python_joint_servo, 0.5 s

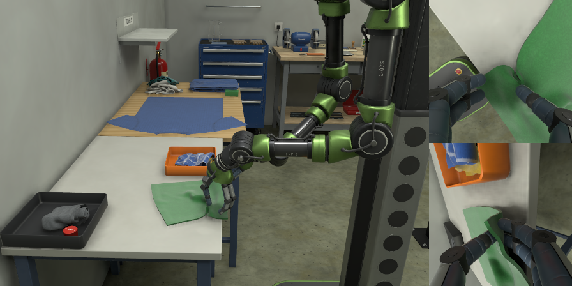R joints -36 -19 78 -124 -46 -45, 448 -111 38, 76 -1 -65, -65 0 -76, 0, tips 0 -7 146, 12 5 147, -12 5 147. L joints -13 -10 95 23 -45 143, 457 103 41, 9 -1 -100, 77 -63 7, 40, tips 0 29 145, 12 -28 147, -12 -28 146. Torso joints 760. Base. Camera 463 1200 686, 0 -93 -37, -100 -1 1
right.servo_j([-0.634, -0.333, 1.367, -2.170, -0.808, -0.791])
right.gripper.move(0.000)
right.move_thumb(0.000, -0.007, 0.146)
right.move_index(0.012, 0.005, 0.147)
right.move_middle(-0.012, 0.005, 0.147)
left.servo_j([-0.230, -0.173, 1.656, 0.394, -0.791, 2.494])
left.gripper.move(0.040)
left.move_thumb(0.000, 0.029, 0.145)
left.move_index(0.012, -0.028, 0.147)
left.move_middle(-0.012, -0.028, 0.146)
torso.move(0.760)
base.move(0.000, 0.000, 0.000)

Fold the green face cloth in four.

right.move_thumb(0.000, 0.015, 0.133)
right.move_index(0.012, -0.012, 0.138)
right.move_middle(-0.012, -0.013, 0.138)
left.servo_j([-0.166, -0.229, 1.806, 0.476, -0.913, 2.351])
left.move_thumb(0.000, 0.030, 0.146)
left.move_index(0.012, -0.027, 0.146)
left.move_middle(-0.012, -0.029, 0.147)
